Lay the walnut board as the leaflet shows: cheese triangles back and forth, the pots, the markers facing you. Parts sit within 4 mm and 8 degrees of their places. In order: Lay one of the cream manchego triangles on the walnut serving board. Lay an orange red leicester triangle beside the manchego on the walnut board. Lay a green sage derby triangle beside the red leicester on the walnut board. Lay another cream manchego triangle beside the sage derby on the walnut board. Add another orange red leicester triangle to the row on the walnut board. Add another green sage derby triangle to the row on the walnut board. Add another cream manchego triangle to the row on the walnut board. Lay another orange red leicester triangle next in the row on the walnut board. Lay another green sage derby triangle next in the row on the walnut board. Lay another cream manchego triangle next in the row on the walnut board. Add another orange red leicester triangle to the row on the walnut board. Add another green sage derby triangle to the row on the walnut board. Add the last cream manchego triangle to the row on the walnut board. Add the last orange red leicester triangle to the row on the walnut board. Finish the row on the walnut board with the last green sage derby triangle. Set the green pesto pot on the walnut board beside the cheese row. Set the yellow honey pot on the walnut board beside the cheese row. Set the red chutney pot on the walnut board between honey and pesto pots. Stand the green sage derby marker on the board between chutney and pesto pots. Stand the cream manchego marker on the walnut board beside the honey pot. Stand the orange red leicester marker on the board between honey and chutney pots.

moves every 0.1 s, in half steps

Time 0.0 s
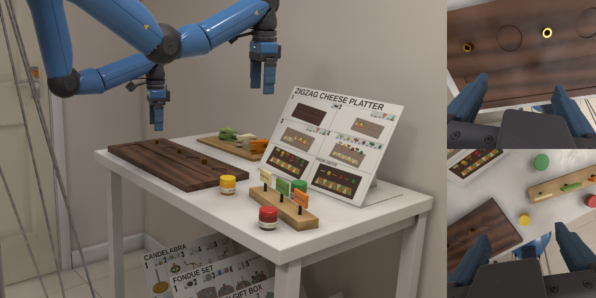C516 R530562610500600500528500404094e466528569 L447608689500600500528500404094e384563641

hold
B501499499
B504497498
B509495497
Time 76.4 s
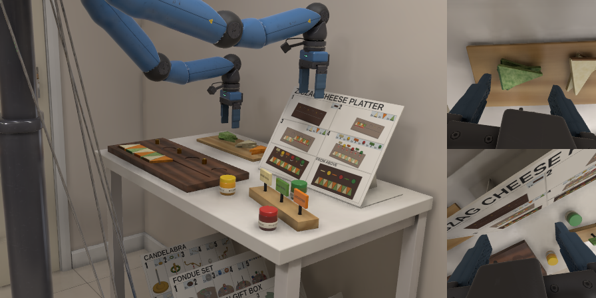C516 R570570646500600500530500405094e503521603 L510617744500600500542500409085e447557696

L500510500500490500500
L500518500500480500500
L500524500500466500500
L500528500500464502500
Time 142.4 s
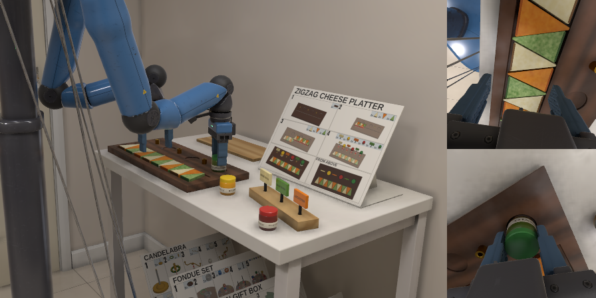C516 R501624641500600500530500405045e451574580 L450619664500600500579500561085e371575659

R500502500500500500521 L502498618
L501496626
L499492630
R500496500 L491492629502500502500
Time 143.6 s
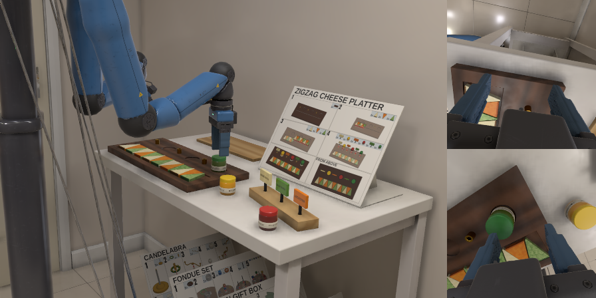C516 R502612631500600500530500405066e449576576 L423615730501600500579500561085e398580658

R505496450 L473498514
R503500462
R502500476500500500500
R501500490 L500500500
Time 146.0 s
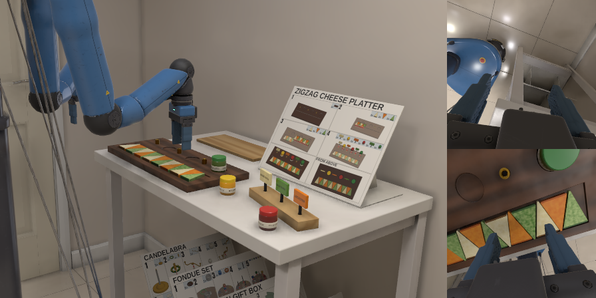C516 R472612645500600500546500411066e426577584 L373615738500600500568500573085e363580662

hold
hold
R504498494
R522498472
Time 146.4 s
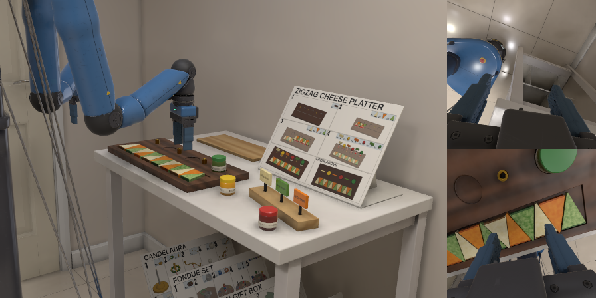C516 R473612644500600500546500411066e426577584 L373615738500600500568500573085e363580662

R545500449
R567504425
R582508408
R586512402
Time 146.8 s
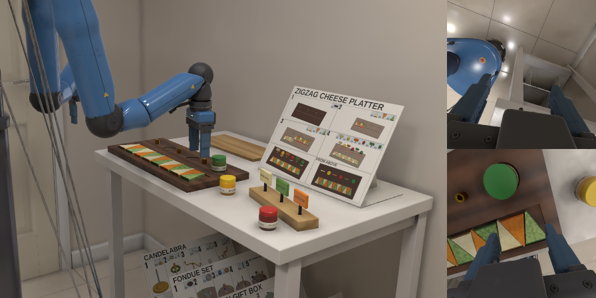C516 R489614626499600501546501411066e428578580 L374615738500600500568500573085e363580662

R586512402
R584510404
R576508413
R554506440
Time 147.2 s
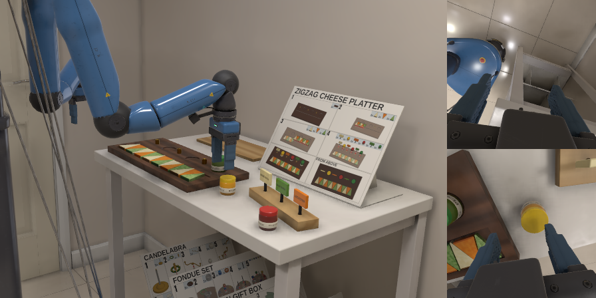C516 R506616607499600501546501411066e434577577 L374615738500600500568500573085e363580662

R530502466
R513500485
hold
hold
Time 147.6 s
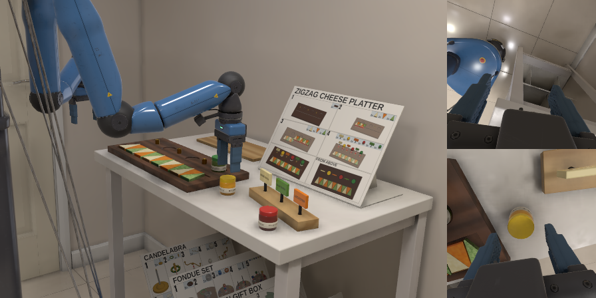C516 R508616604500600500546501411066e436576576 L374615738500600500568500573085e363580662

hold
R500508500
R500518500
R498528502
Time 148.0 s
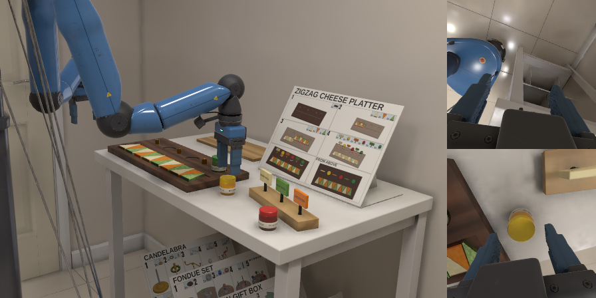C516 R508619604500600500546500411066e435576576 L374615738500600500568500573085e363580662

R498534502
R498536500
R498534500
R500526500
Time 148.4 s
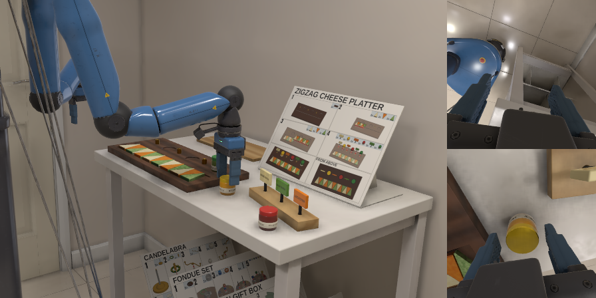C516 R508627604500600500546500411066e434577576 L374615738500600500568500573085e363580662

R500518500
R500510500
R500504500500500498475
hold
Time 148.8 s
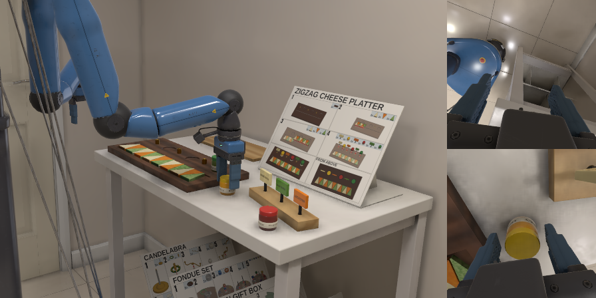C516 R508629604500600500546500411066e434577576 L374615738500600500568500573085e363580662

hold
hold
hold
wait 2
R500494500
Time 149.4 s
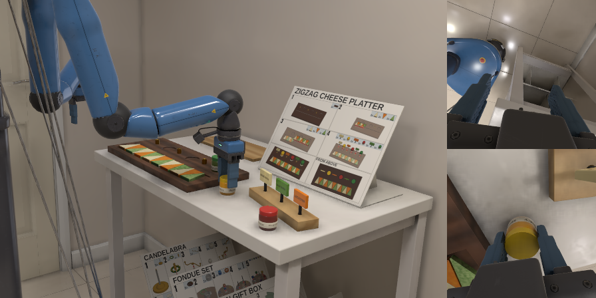C516 R508629604500600500546500411045e433577576 L374615738500600500568500573085e363580662

R498484502
R492464507
R483446517
R468440534
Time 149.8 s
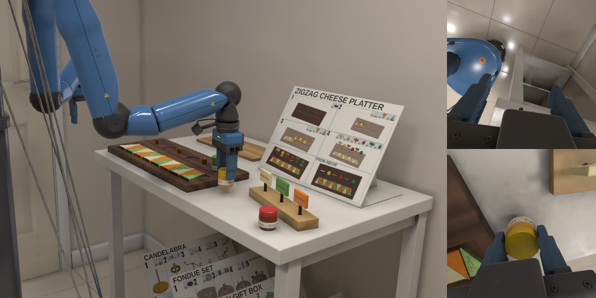C516 R506621606501600500546500411045e433577576 L374615738500600500568500573085e363580662

R455448551
R441468570
R430486585
R426496595500500502500
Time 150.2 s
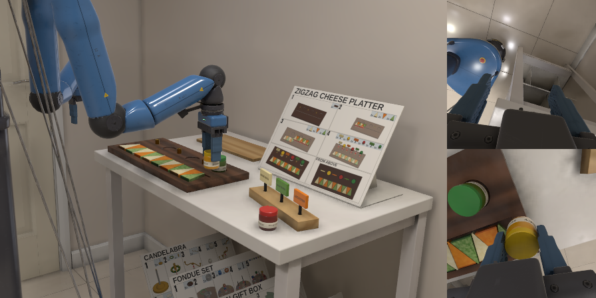C516 R494614621501600500546499411045e430577579 L374615738500600500568500573085e363580662

R427498601
R429498605
R433500609
R437500612
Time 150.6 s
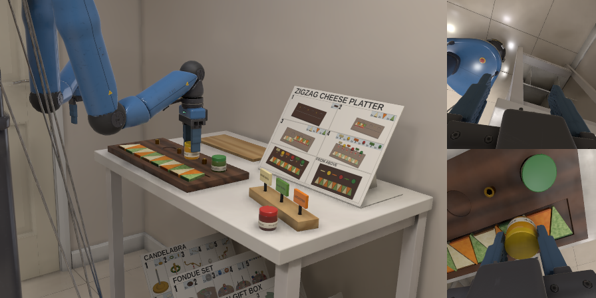C516 R478613644501600499546499411045e428576586 L374615738500600500568500573085e363580662

R442500614
R446502616
R448504618
R454508619
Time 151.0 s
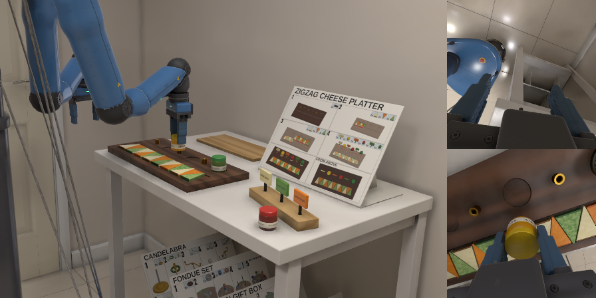C516 R466614669500600499546499411045e430572600 L374615738500600500568500573085e363580662

R458510619
R465512609
R470514596
R479512576
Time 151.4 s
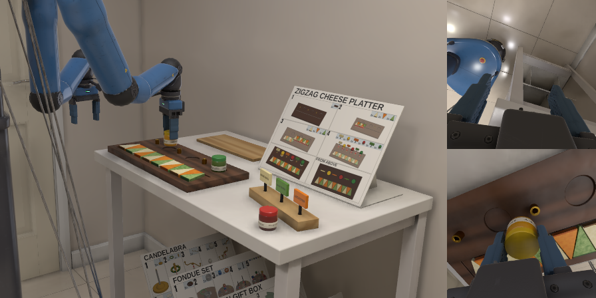C516 R458617693500600499546499411045e431562618 L374615738500600500568500573085e363580662

R488508553
R494504530
R497502514
hold
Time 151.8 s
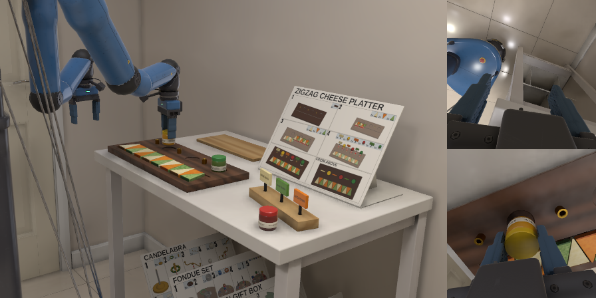C516 R456619701500600500546500411045e432557625 L374615738500600500568500573085e363580662

hold
hold
R500504498
R500510498
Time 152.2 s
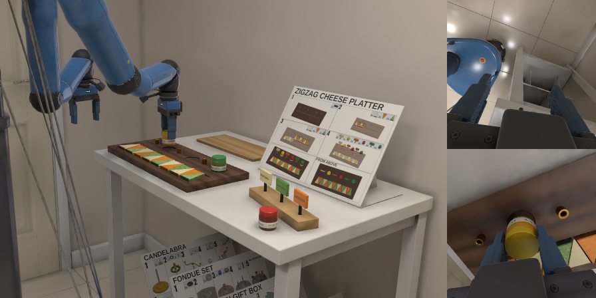C516 R456619701500600500546500411045e432557625 L374615738500600500568500573085e363580662

R500516498
R500516500
R500514500
R500512500
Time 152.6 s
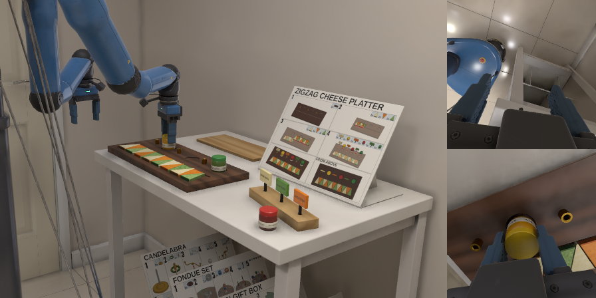C516 R456623701500600500546500411045e432557625 L374615738500600500568500573085e363580662

R500506500
R500502500500500500521
hold
hold
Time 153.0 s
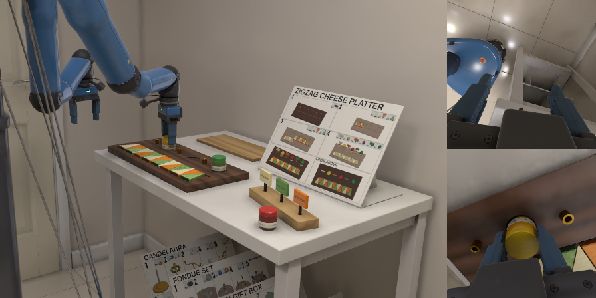C516 R456624701500600500546500411053e432557625 L374615738500600500568500573085e363580662

hold
hold
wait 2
R500494498
R500486498
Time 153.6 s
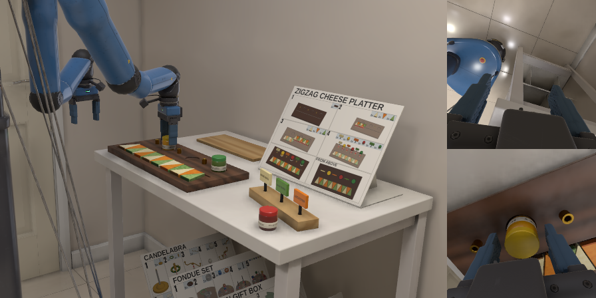C516 R456623701500600500546500411066e432557625 L374615738500600500568500573085e363580662

R500468498
R502454496
R505456488
R511466479
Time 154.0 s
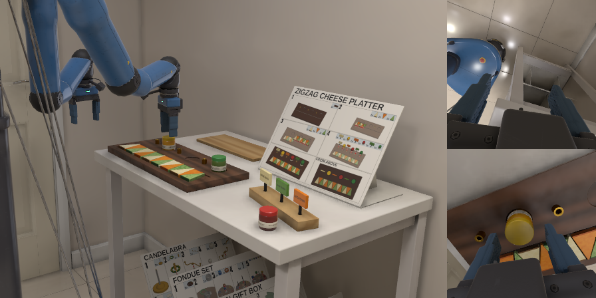C516 R457615699500600500546500411066e432558623 L374615738500600500568500573085e363580662

R518482465
R525496450
R533504432
R540504417
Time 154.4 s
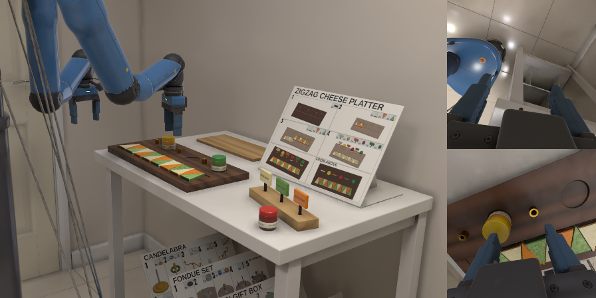C516 R462613689500600500546500411066e432564615 L374615738500600500568500573085e363580662

R546504403
R553506390
R556508384
R558508380
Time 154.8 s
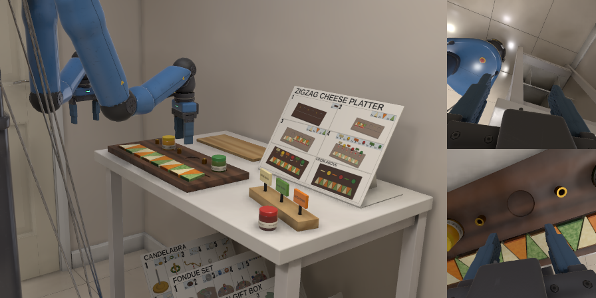C516 R473614665500600501546501411066e432572598 L374615738500600500568500573085e363580662

R560506378
R560506378
R560506378
R560504378
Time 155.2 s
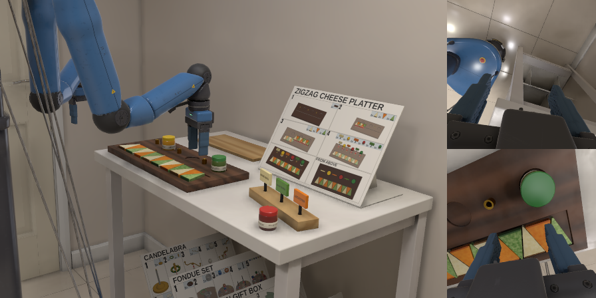C516 R486615638500600501546501411066e431576584 L374615738500600500568500573085e363580662

R560502378
R560502378
R562502378
R562502378
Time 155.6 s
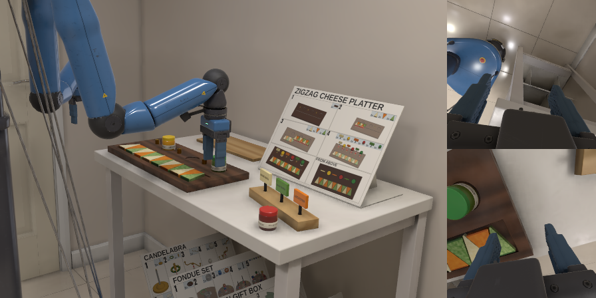C516 R499616611500600501546501411066e430577576 L374615738500600500568500573085e363580662

R562500378
R562500376
R562500376
R562500378
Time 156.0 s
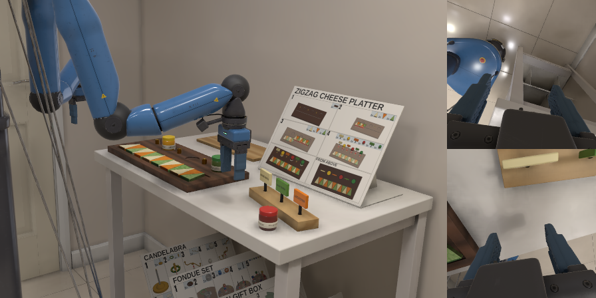C516 R512616584500600501546501411066e436577571 L374615738500600500568500573085e363580662

R560500382
R558500386
R553498396
R546498409
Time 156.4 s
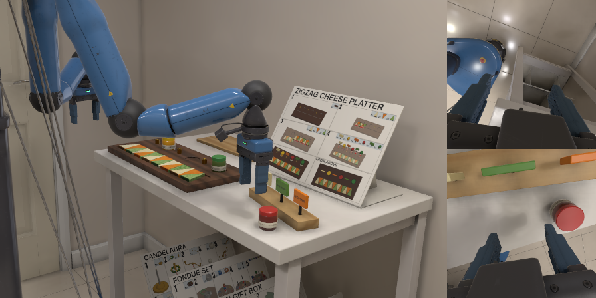C516 R524616560500600501546501411066e446573565 L374615738500600500568500573085e363580662

R539498425
R530498442
R521498458
R512500473
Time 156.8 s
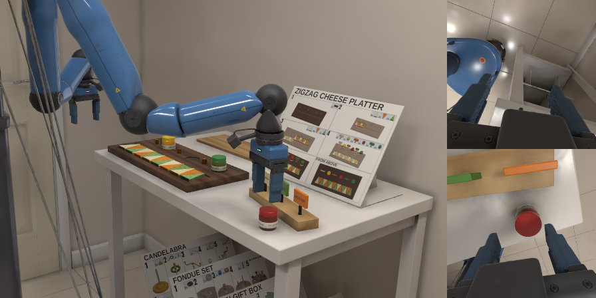C516 R531616546500600500546501411066e453570560 L374615738500600500568500573085e363580662

R507500485
hold
R502498500
hold
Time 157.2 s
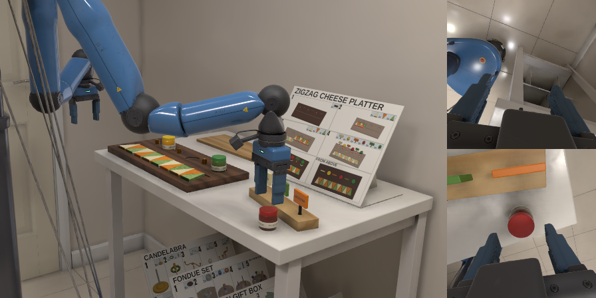C516 R532616545500600500546500411066e454569560 L374615738500600500568500573085e363580662

R500500500
hold
hold
R500508500
R500518500
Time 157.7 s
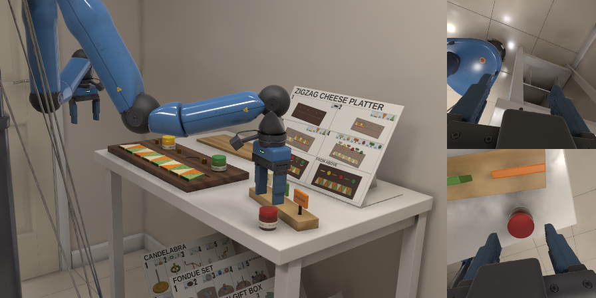C516 R532617544500600500546500411066e454569560 L374615738500600500568500573085e363580662

R500528502
R500534502
R500536500
R498532500
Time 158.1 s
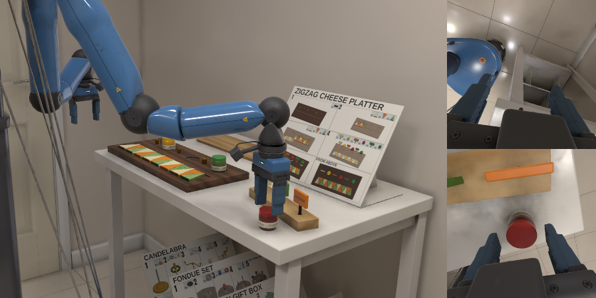C516 R532624545500600500546500411066e454570560 L374615738500600500568500573085e363580662

R498526500
R500518500
R500510500
R502504500500500500475
